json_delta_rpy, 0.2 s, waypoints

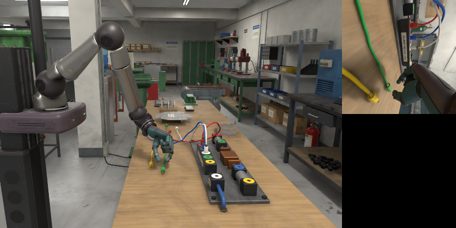R 530 -91 46, 4 -74 -67, 100 5 0, 9, tips 15 29 124, 15 64 125, 6 44 74, -10 40 66, -22 39 59. Base. Camera 604 -1061 450, -4 97 -22, 100 5 1

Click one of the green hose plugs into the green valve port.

{"arm": {"position": {"x": -0.6, "y": 0.8, "z": -15.6}, "thumb": {"thumb_x": -0.2, "thumb_y": 0.5, "thumb_z": -0.2}, "index": {"index_x": -0.2, "index_y": 0.4, "index_z": 0.1}, "middle": {"middle_x": -0.1, "middle_y": -0.7, "middle_z": -0.1}, "ring": {"ring_x": 0.0, "ring_y": 0.0, "ring_z": 0.3}, "little": {"little_x": 0.2, "little_y": 0.1, "little_z": -0.4}}}
